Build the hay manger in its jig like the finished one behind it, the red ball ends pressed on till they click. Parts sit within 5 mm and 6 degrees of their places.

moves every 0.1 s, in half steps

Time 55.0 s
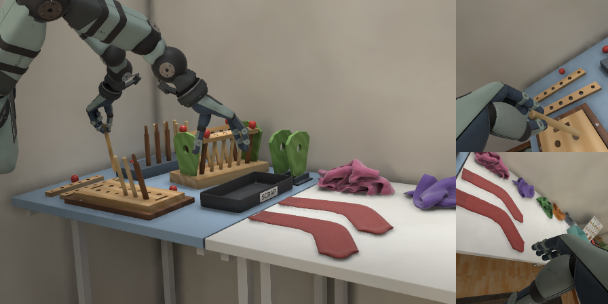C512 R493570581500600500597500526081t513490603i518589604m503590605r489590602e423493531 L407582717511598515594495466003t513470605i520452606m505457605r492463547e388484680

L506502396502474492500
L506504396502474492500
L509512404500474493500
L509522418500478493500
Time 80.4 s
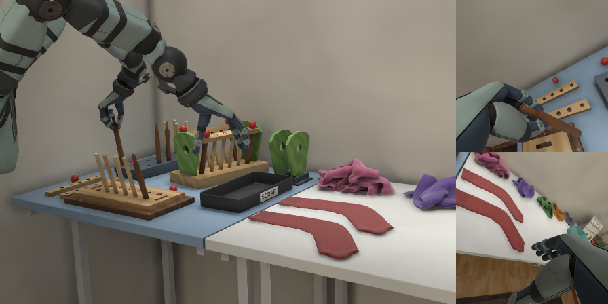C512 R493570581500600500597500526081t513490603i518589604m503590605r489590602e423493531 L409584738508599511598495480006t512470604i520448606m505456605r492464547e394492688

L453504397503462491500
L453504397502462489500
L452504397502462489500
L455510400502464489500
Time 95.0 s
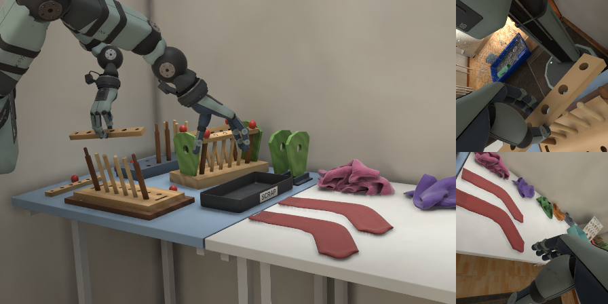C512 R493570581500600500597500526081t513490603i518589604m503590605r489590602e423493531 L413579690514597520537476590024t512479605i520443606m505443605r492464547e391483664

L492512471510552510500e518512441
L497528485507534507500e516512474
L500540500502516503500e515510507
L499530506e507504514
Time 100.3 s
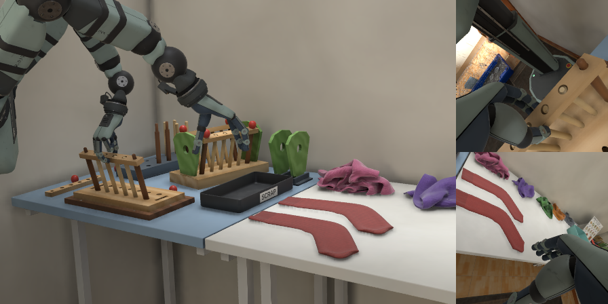C512 R493570581500600500597500526081t513490603i518589604m503590605r489590602e423493531 L415596690514597521557475578024t512479605i520443605m505442605r492464547e403493663

Lt501495499i500503499m500502499
L498502501t500501500i500500501m500500501
Li500499500m500499500
Li500499500
Lt500501500i500499499m500499499
Li500498500m500498500
Lt500505500i500495500m500495500
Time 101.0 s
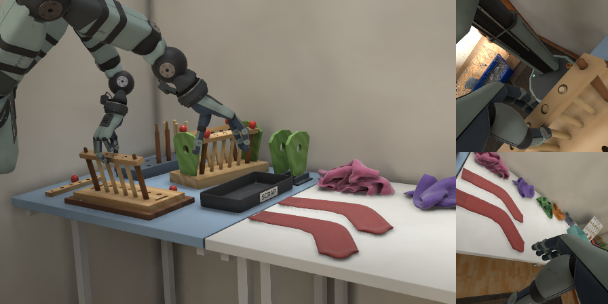C512 R493570581500600500597500526081t513490603i518589604m503590605r489590602e423493531 L415596691514597521557475578028t512481605i520441605m505441605r492464547e403493663

Lt500507500i500493500m500493500r500501504
hold
Lr500501504
Lr500501505
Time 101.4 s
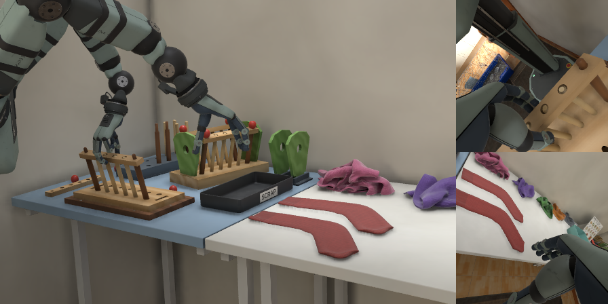C512 R493570581500600500597500526081t513490603i518589604m503590605r489590602e423493531 L415596691514597521557475578041t512488605i520434605m505434605r492465551e403493663

Lr500501505
L497500499
hold
L497500499
hold
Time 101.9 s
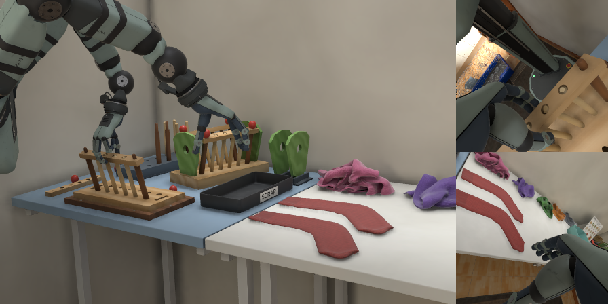C512 R493570581500600500597500526081t513490603i518589604m503590605r489590602e423493531 L415596690514597521557475578042t512488605i520434605m505434605r492466555e403493663

L496494498
L495482496
L497464499497496499500
L501446504496490501500
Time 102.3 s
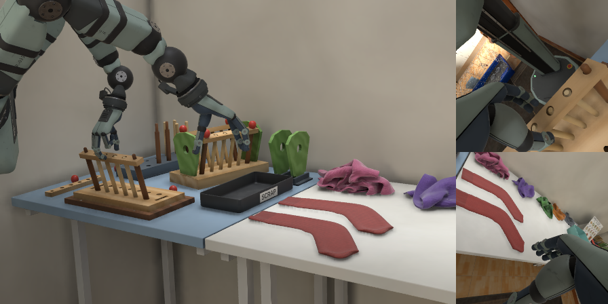C512 R493570581500600500597500526081t513490603i518589604m503590605r489590602e423493531 L414591690513597521556475579042t512488605i520434605m505434605r492466555e400490662

L518452526493478500500
L544478560489462498500
L563502583484452499500
L568514591486450500500
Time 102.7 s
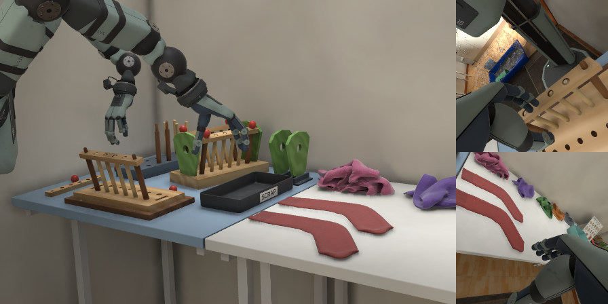C512 R493570580500600501597500526081t513490603i518589604m503590605r489590602e423493531 L423585700509598516534482592042t512488605i520434605m505434605r492466555e395490682

L564514589488450501500
L562512581488452501500
L552508568491458501500
L538506551496470501500
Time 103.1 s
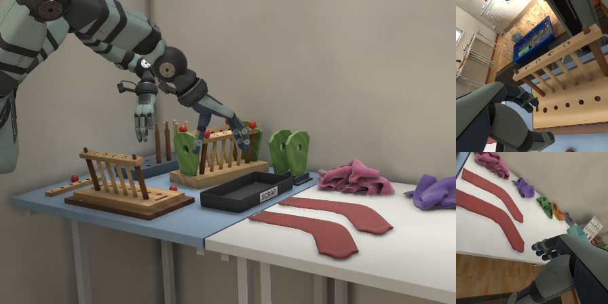C512 R493570581500600500597500526081t513490603i518589604m503590605r489590602e423493530 L437587719502600509501491600042t512488605i520434605m505434605r492466555e390504707

L524504532497482499500
hold
L500500500
hold
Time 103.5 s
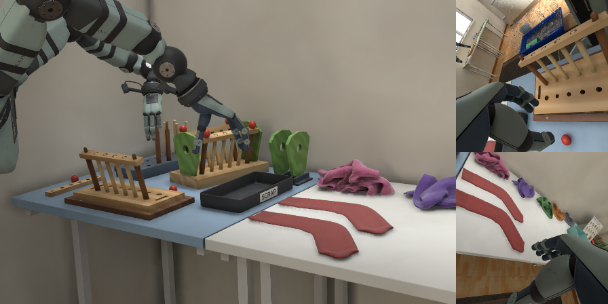C512 R493570581500600500597500526081t513490603i518589604m503590605r489590602e423493531 L440588723502600508493492599042t512488605i520434605m505434605r492466555e389509712

hold
hold
hold
L499502496
hold
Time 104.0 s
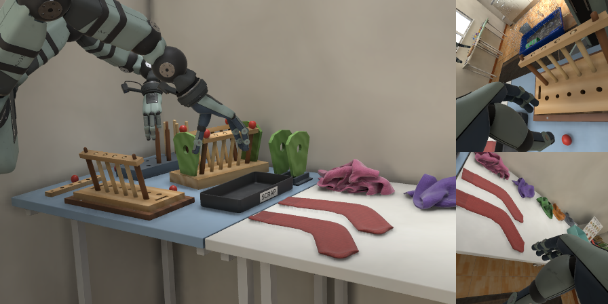C512 R493570581500600500597500526081t513490603i518589604m503590605r489590602e423493531 L440588723502600508493492599042t512488605i520434605m505434605r492466555e389508712

L498500497
hold
hold
B501501501
B507505508
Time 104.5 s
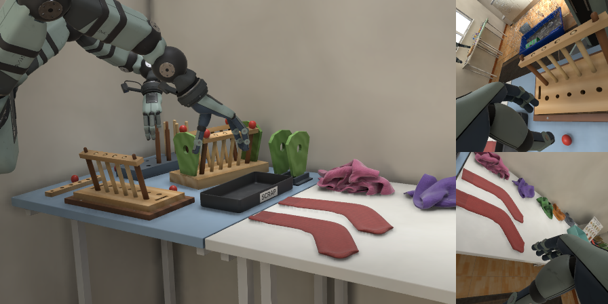C512 R493570581500600500596500526081t513490603i518589604m503590605r489590602e423493531 L440587723502600508493492599042t512488605i520434605m505434605r492466555e389508712

B517512521
B528520536
B537526546
B541530551
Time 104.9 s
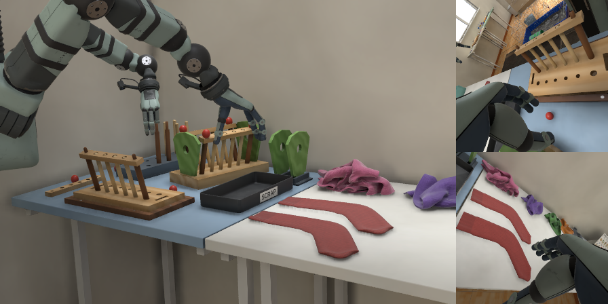C512 R503570605500600501594499535081t513490603i518589604m503590605r489590602e438493549 L436587741501600509483492598042t512488605i520434605m505434605r492466555e387509726

B541530550
B536525544
B526518533
B514510519
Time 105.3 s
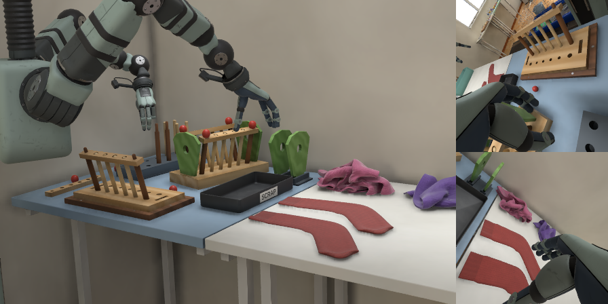C512 R514570645500600500588500548081t513490603i518589604m503590605r489590602e456493576 L429588771500600507469493595042t512488605i520434605m505434605r492466555e382507745

hold
hold
hold
hold
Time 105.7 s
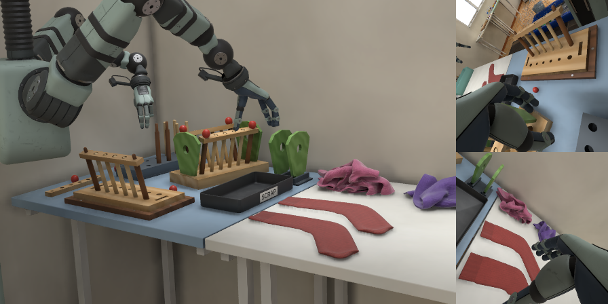C512 R513570644500600501588499548081t513490603i518589604m503590605r489590602e457493578 L428587769500600508469492595042t512488605i520434605m505434605r492466555e381507746

hold
hold
hold
hold
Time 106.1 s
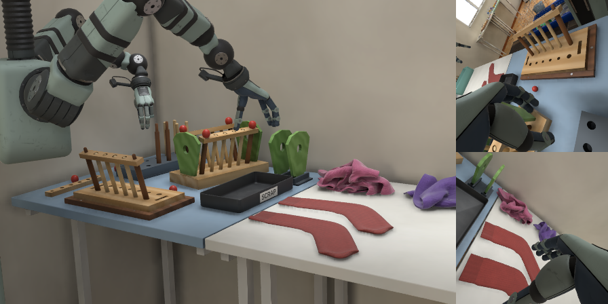C512 R514570645500600500587500548081t513490603i518589604m503590605r489590602e457493578 L428587770500600508469492595042t512488605i520434605m505434605r492466555e381508746

hold
hold
L504492509498494501500
L509482524497486499500
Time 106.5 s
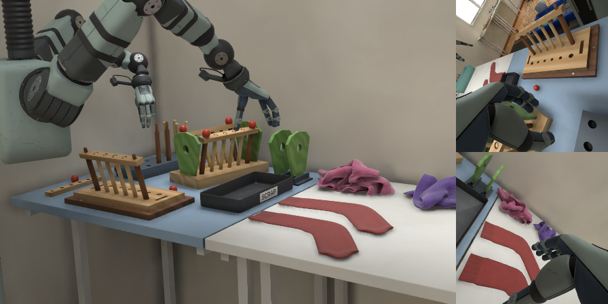C512 R514570645500600500588500548081t513490603i518589604m503590605r489590602e457493578 L429586772500600507466493594042t512488605i520434605m505434605r492466555e380508747

L517474545495476498500
L526474563493466498500
L529482575491460499500
L526494567491462499500
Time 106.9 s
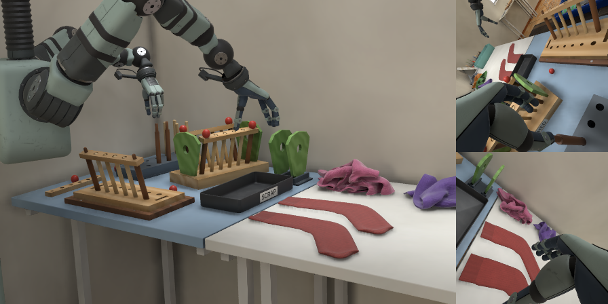C512 R513570645500600500588500548081t513490603i518589604m503590605r489590602e457493578 L435581786499600501444499583042t512488605i520434605m505434605r492466555e377521754

L513514540496476500500
L504528509
L500522496
hold
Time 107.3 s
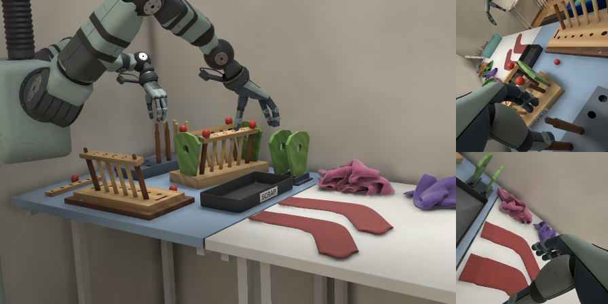C512 R514570644500600500588500548081t513490603i518589604m503590605r489590602e457493578 L437585790499600500438500579042t512488605i520434605m505434605r492466555e378529756

hold
L497500493500500500500
L497504493t500498500i500502500m500502500
L498516490499500498500t500495500i500505500m500505500
L500532489
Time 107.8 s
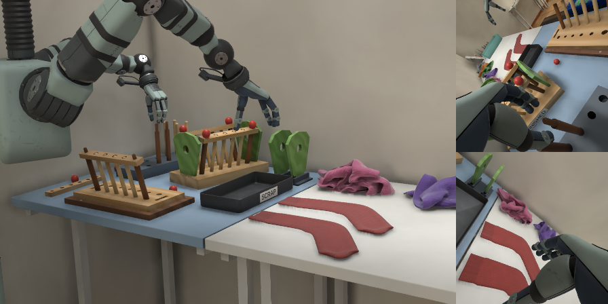C512 R514570645500600500588500548081t513490603i518589604m503590605r489590602e457493578 L437588789500600499438501578037t512486605i520436605m505436605r492466555e378529756

L499544492t500495500i500505500m500505500
L497548493t500495500i500505500m500505500
L498544494t500495500i500505500m500505500
L498538494t500495500i500506500m500505500
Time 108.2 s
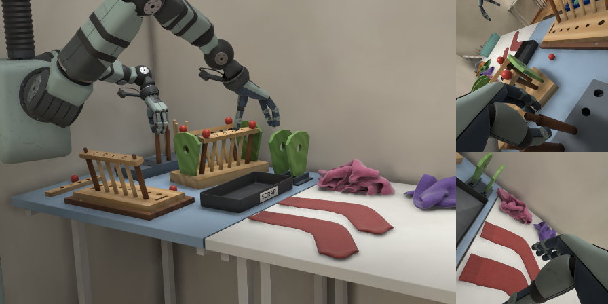C512 R514570645500600500588500548081t513490603i518589604m503590605r489590602e457493578 L437598789500600499438501579025t512480605i520442605m505442605r492466555e379534757

L497522493t500495500i500506500m500505500
L497506493t500495500i500506500m500505500
Lt500495500i500506500m500505500
Lt500494500i500506500m500505500
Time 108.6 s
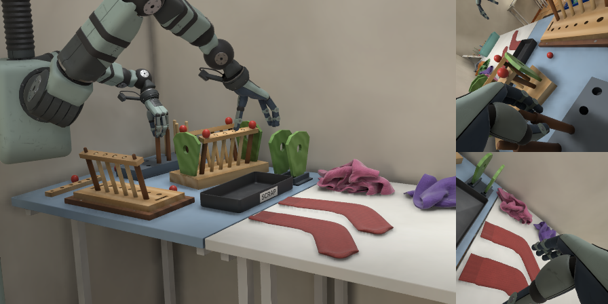C512 R514570645500600500588500548081t513490603i518589604m503590605r489590602e457493578 L437600789500600499438501579013t513475605i520449606m505448605r492466555e379536757

Lt500494500i500506500m500505500
Lt500499500i500506500m500505500
Lt501495498i499502499m500502499
Lt501491497i499503498m500503498r500500498
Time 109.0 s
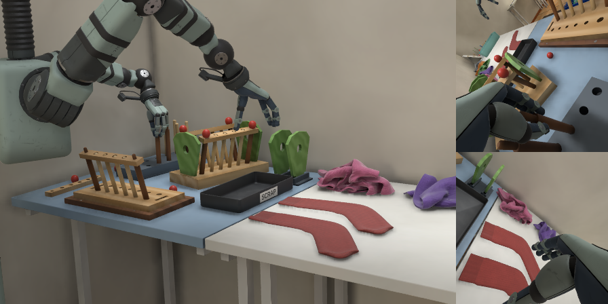C512 R514570645500600500588500548081t513490603i518589604m503590605r489590602e457493578 L437599789500600499438501578010t513474605i521453606m505451606r492466555e379536757

Li499501498m500501498
Lt501490497i499505498m500504498r500500497
Li499505499
hold
Lt500492498r500500498
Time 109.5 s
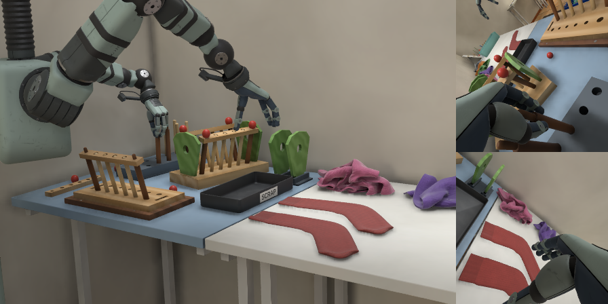C512 R514570645500600500588500548081t513490603i518589604m503590605r489590602e457493578 L437600789500600499438501578009t513472604i521452606m505450605r492466552e379536757

hold
L497500493
L496498491t501491498r500499498
hold
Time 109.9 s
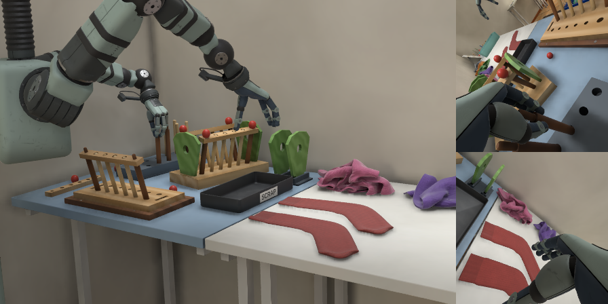C512 R514570645500600500588500548081t513490603i518589604m503590605r489590602e457493578 L437599789500600499438501579009t512473605i521452606m505450605r492466550e379535757

hold
hold
L498480494t501489497i498506498m500506498r500499500
L498458494t501488497r500499499
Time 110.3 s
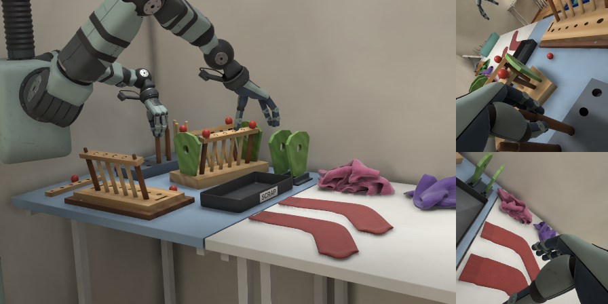C512 R514570645500600500588500548081t513490603i518589604m503590605r489590602e457493578 L437598789500600499438501578009t513472605i521452606m505450605r492465549e379534757

L497442493
L499434487t501487496m499507497r500499498
L503426469498500501500i499507498
L508428441496502501500
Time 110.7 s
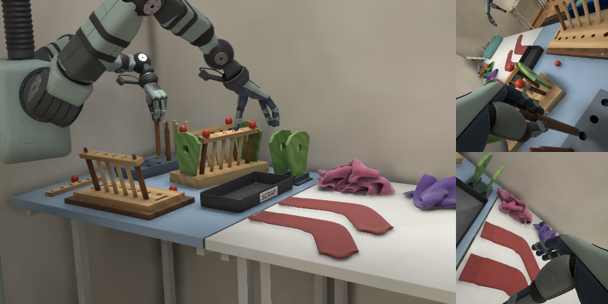C512 R514570645500600500588500548081t513490603i518589604m503590605r489590602e457493578 L437584786500600498438501578008t513472605i520452606m505450606r492464547e377525755

L515452415495504504500
L518482397493502505500
L518502390493502505500
L518508390493502505500
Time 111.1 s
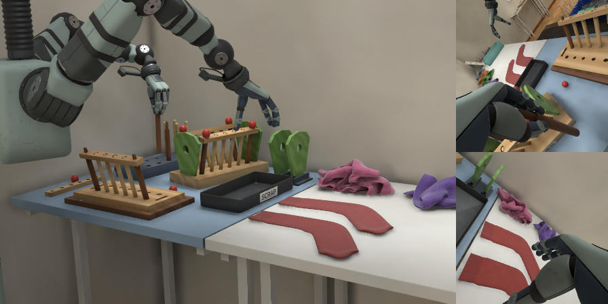C512 R514570644500600500588500548081t513490603i518589604m503590605r489590602e457493578 L441578766497600494439503579008t512472605i521452606m505450606r492464547e377509748

L518510390491504505500
L518512390491504505500
L518512390491502505500
L519510392493502505500e519482476
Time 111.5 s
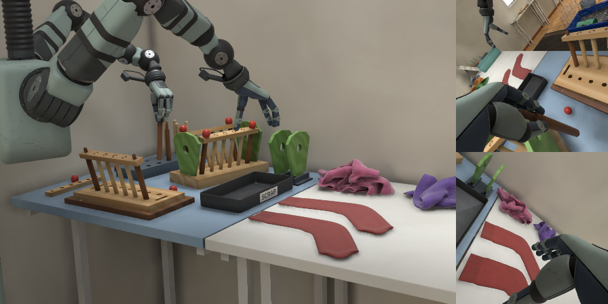C512 R514570645500600500588500548081t513490603i518589604m503590605r489590602e457493578 L445580743492599488441505581008t512472605i521452606m505450606r492464547e382501741

L520510391493502505500
L520510390493502505500
L519510392491502504500
L517512393491502504500
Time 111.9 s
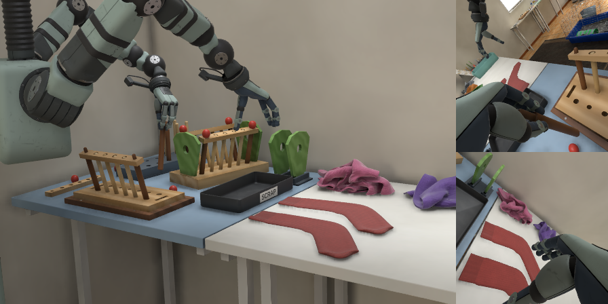C512 R514570645500600500588500548081t513490603i518589604m503590605r489590602e457493578 L449582719488598483442507581008t512472605i521452606m505450606r492464547e387498735

L514520398493504505500
L512528410495502504500
L505536440496500501500
L497540469
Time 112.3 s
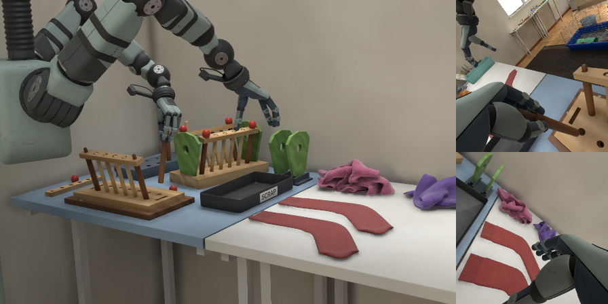C512 R514570644500600500588500548081t513490603i518589604m503590605r489590602e457493578 L452587702485597480443508582008t512472605i521452606m505450606r492464547e395499730

L496526489
L497510497
hold
hold
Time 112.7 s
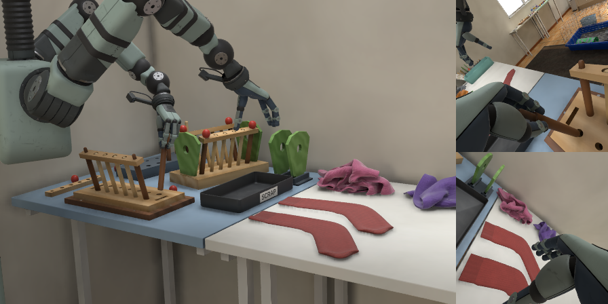C512 R513570645500600500587500548081t513490603i518589604m503590605r489590602e457493578 L451591700485597479443509582008t512472605i521452606m505450606r492464547e396500730

hold
hold
L500502500
hold
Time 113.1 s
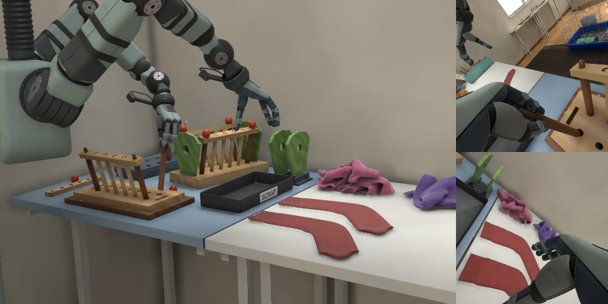C512 R514570645500600500588500548081t513490603i518589604m503590605r489590602e457493578 L451591700485597479443509582008t512472605i521452606m505450606r492464547e396500730

L498502501
hold
hold
hold
L498508494496500501500
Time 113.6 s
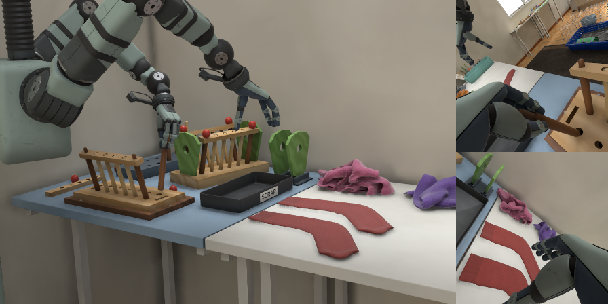C512 R514570645500600500588500548081t513490603i518589604m503590605r489590602e457493578 L451591701485597479443509582008t512472605i521452606m505450606r492464547e396500730

L495514493494500500500
L496510495496500500500
L497504497
hold
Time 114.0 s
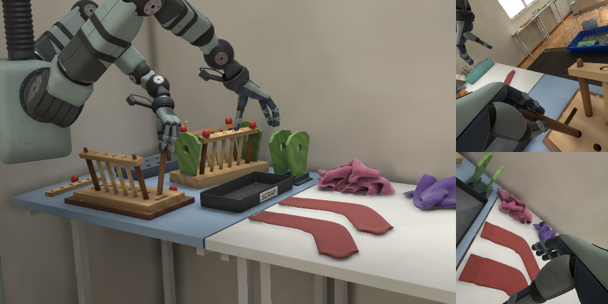C512 R514570645500600500588500548081t513490603i518589604m503590605r489590602e457493578 L451593700485596476443511581008t512472605i521452606m505450606r492464547e397502732

Lt502488496i498508497
hold
L499502498
L499506498
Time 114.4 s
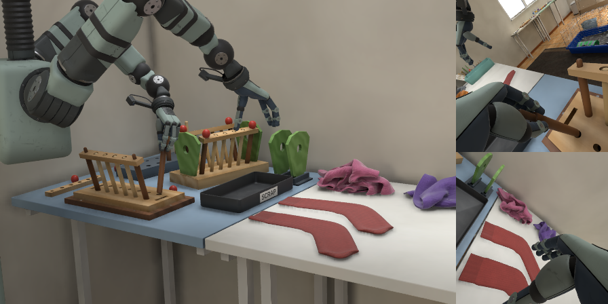C512 R514570645500600500588500548081t513490603i518589604m503590605r489590602e457493578 L451593700485596476443511581008t513472605i521453606m505451605r492464547e397503732

L497508497
L496510495
L498512494
L498512494
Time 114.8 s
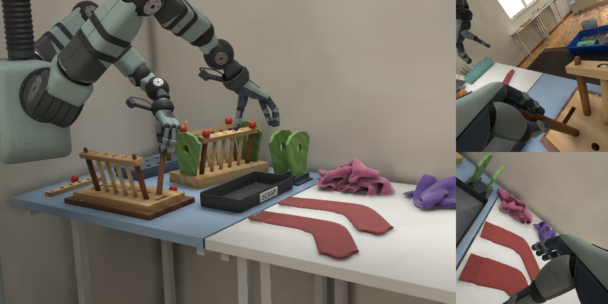C512 R514570645500600500588500548081t513490603i518589604m503590605r489590602e457493578 L450595700485596476443511581008t513472605i521453606m505451605r492464547e397504732

L498510494
L498510494
L496512495
L496512495
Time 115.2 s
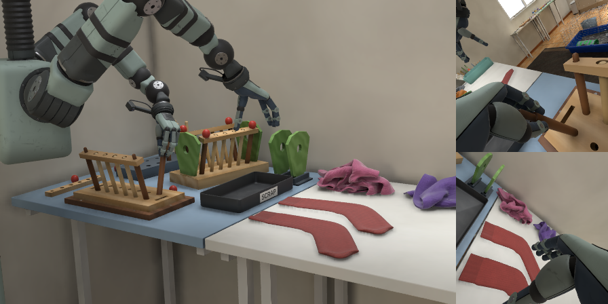C512 R514570645500600500588500548081t513490603i518589604m503590605r489590602e457493578 L450597699485596476443511581008t513472605i521453606m505451605r492464547e398505732

L498512494
L498510494
L499510496
L499510496
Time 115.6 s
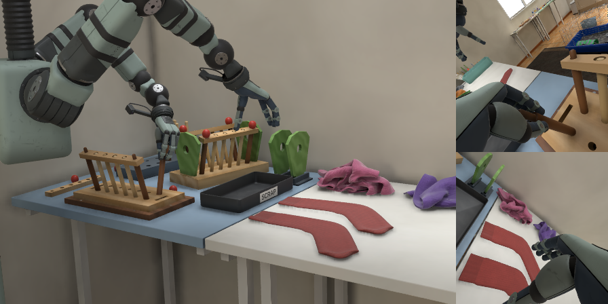C512 R514570645500600500588500548081t513490603i518589604m503590605r489590602e457493578 L450599699485596476443511581008t513472605i521453606m505451605r492464547e399506732

L499506496
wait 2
Lt500494499i499504499m500503499
Lt500499500i500501500m500501500
L499498498t500501500i500499500m500499500
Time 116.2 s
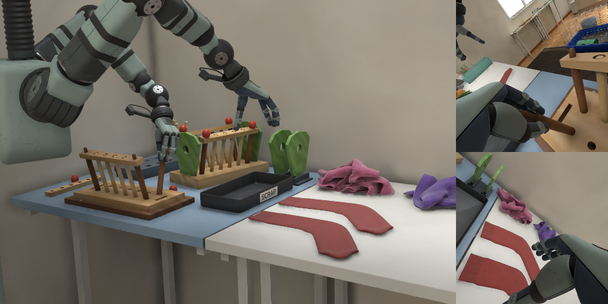C512 R514570645500600500588500548081t513490603i518589604m503590605r489590602e457493578 L450600699485596476443511581010t512474605i521453606m505450606r492464547e400506732

L499496498
L500488500t500500499i500499500m500499500
L501476502t500501500i500498500m500499500
L504460505t500505499i500494499m500495499
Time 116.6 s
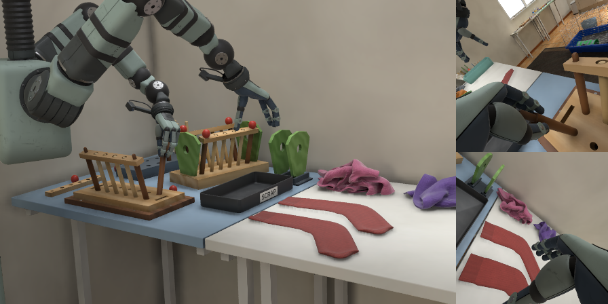C512 R514570645500600500588500548081t513490603i518589604m503590605r489590602e457493578 L450596700485596476443511581013t512475605i521451606m505449606r492464547e398504732

L507448508t500507499i499490499m500491499r500501504
L509440514t500509499i499488499m500489499r500503505
L509440522501496502500t500509500i499489500m500490500r500502506
L506452549505486502500t500505500m500494500r500501505
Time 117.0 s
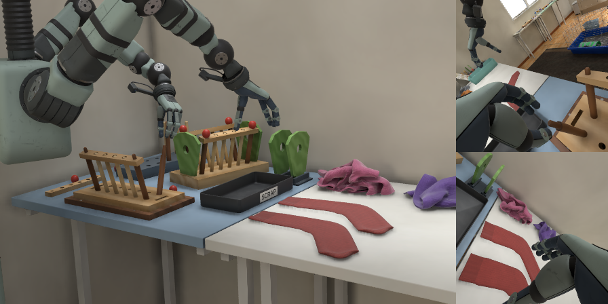C512 R514570644500600500588500548081t513490603i518589604m503590605r489590602e457493578 L452583705485596476441510580034t512484604i520438605m505437605r492466552e393499732

L502466578509478501500
L500482594509472501500r500500502
L496498602511470502500r500500501
L497504604511468502500
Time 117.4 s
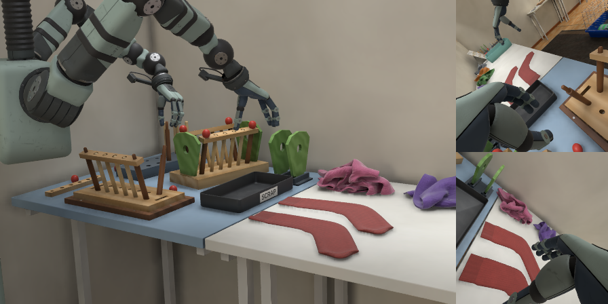C512 R513570645500600500587500548081t513490603i518589604m503590605r489590602e457493578 L453580726488597481425504566037t512485604i520436605m505435605r492466555e385497735

L499502603511468502500
L497502604511468502500
L497504604511468500500
L497504604511466500500
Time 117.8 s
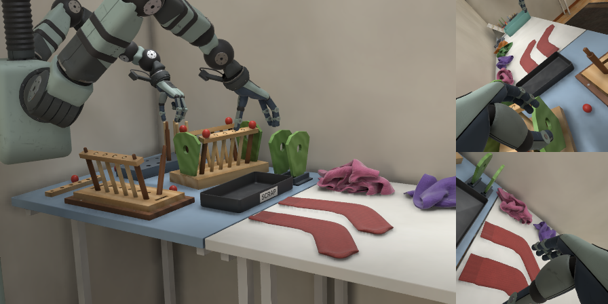C512 R514570645500600500588500548081t513490603i518589604m503590605r489590602e457493578 L453580750492599486411499546037t512485604i520436605m505435605r492466555e381499740

L496502602511466500500
L496502602511468500500
L496502602510468498500
L496502602510468498500
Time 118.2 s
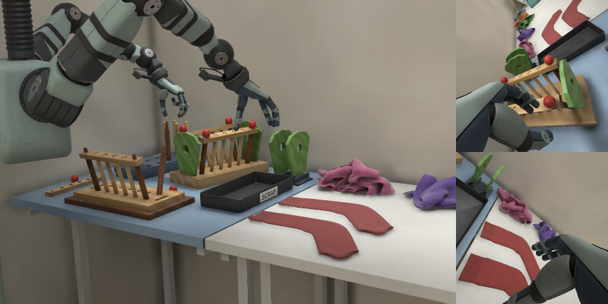C512 R514570645500600500588500548081t513490603i518589604m503590605r489590602e457493578 L452581774495599491402497522037t512485604i520436605m505435605r492466555e380504744

L498502601510468498500
L498502601509466496500
L497504600509466496500
L495512594509470496500
